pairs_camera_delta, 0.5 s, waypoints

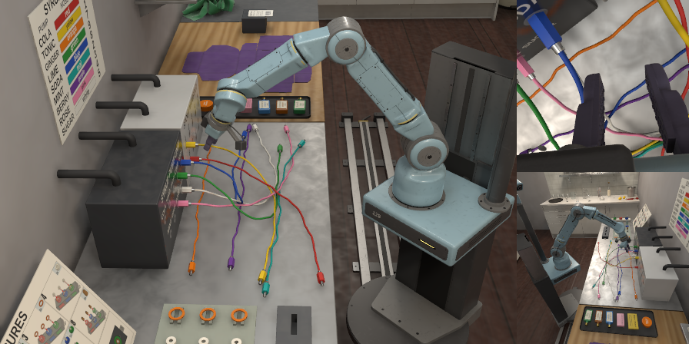R -144 -76 1749, -37 66 65, 43 -50 76, 30. Base. Camera 1128, -3 -81 -58

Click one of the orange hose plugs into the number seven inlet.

position x=+17 y=-97 z=+171 rotation rx=-2.8 ry=+26.1 rz=+22.8 | base forward=+0 left=+0 turn_left=+0.0
